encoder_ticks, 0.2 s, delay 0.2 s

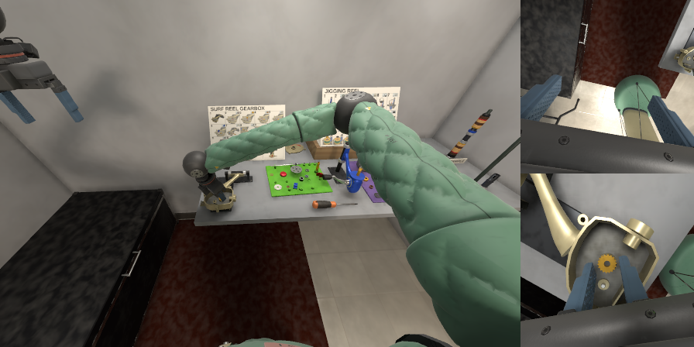R joints 92 11 -108 105 -102 85 -35, 639 129 864, 18 -20 -96, -74 -67 0, 30. L joints 128 76 -106 113 106 -105 38, 603 499 1233, 0 0 -100, 0 -100 0, 110. Torso joints 657. Base. Head -4 41. Camera 129 -2 1427, 75 -5 -66, -7 -100 0
3096,2170,817,3248,884,3016,1646,30,3500,2914,837,3332,3256,849,2477,110,657,0,0,2048,2002,2520

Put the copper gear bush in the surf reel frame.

3099,2250,863,3259,969,3054,1866,19,3500,2913,837,3332,3256,849,2477,110,657,0,0,2048,2003,2520
